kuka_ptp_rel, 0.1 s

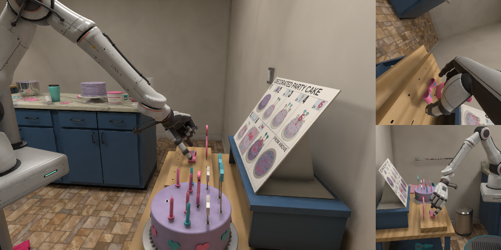R joints -36 28 110 -76 -31 19, 552 465 947, 53 19 -82, -29 96 3, 71, tips 21 3 177, 21 130 178, 9 61 105, -14 58 94, -30 56 85. Torso joints 571. Camera 827 -350 1306, -32 91 -28, 94 33 2

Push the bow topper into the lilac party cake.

PTP_REL {A1 -0.02, A2 0.37, A3 -0.14, A4 0.47, A5 -0.01, A6 -0.50}
GRIP(70.7)
